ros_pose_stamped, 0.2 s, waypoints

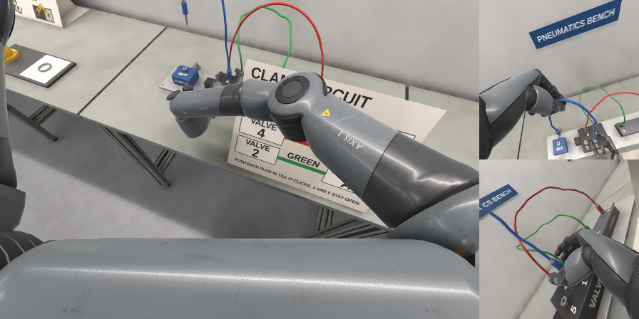R 675 35 113, 100 0 -4, 0 -100 5, 38, tips 16 19 124, 26 74 124, 6 74 125, -13 40 67. L 730 101 468, -6 -33 -94, -97 25 -2, 0, tips 16 -43 124, 24 -51 125, 6 -46 124, -14 -43 57. Base. Head 0 62. Camera 115 0 559, 47 0 -88, 0 -100 0
right_pose: {position: {x: 0.6754, y: 0.0347, z: 0.1127}, orientation: {x: 0.721, y: 0.019, z: 0.692, w: 0.020}}
right_gripper: {position: 0.0385}
right_thumb: {thumb_x: 0.0164, thumb_y: 0.0190, thumb_z: 0.1238}
right_index: {index_x: 0.0260, index_y: 0.0739, index_z: 0.1244}
right_middle: {middle_x: 0.0056, middle_y: 0.0741, middle_z: 0.1245}
right_ring: {ring_x: -0.0131, ring_y: 0.0402, ring_z: 0.0667}
left_pose: {position: {x: 0.7297, y: 0.1007, z: 0.4677}, orientation: {x: 0.604, y: -0.779, z: 0.114, w: 0.127}}
left_gripper: {position: 0.0000}
left_thumb: {thumb_x: 0.0160, thumb_y: -0.0434, thumb_z: 0.1237}
left_index: {index_x: 0.0238, index_y: -0.0506, index_z: 0.1250}
left_middle: {middle_x: 0.0056, middle_y: -0.0463, middle_z: 0.1241}
left_ring: {ring_x: -0.0135, ring_y: -0.0426, ring_z: 0.0566}
base: {forward: 0.0000, left: 0.0000, turn_left: 0.000}
head: {pan: 0.000, tilt: 1.081}

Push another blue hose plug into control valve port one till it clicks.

right_pose: {position: {x: 0.6754, y: 0.0347, z: 0.1107}, orientation: {x: 0.722, y: 0.020, z: 0.691, w: 0.021}}
right_gripper: {position: 0.0388}
right_thumb: {thumb_x: 0.0165, thumb_y: 0.0186, thumb_z: 0.1237}
right_index: {index_x: 0.0255, index_y: 0.0741, index_z: 0.1243}
right_middle: {middle_x: 0.0056, middle_y: 0.0742, middle_z: 0.1245}
right_ring: {ring_x: -0.0131, ring_y: 0.0402, ring_z: 0.0668}
left_pose: {position: {x: 0.7297, y: 0.1007, z: 0.4657}, orientation: {x: 0.604, y: -0.778, z: 0.119, w: 0.129}}
left_thumb: {thumb_x: 0.0215, thumb_y: -0.0734, thumb_z: 0.1087}
left_index: {index_x: 0.0219, index_y: -0.0327, index_z: 0.1173}
left_middle: {middle_x: 0.0056, middle_y: -0.0332, middle_z: 0.1155}
left_ring: {ring_x: -0.0134, ring_y: -0.0422, ring_z: 0.0565}
base: {forward: 0.0000, left: 0.0000, turn_left: -0.001}
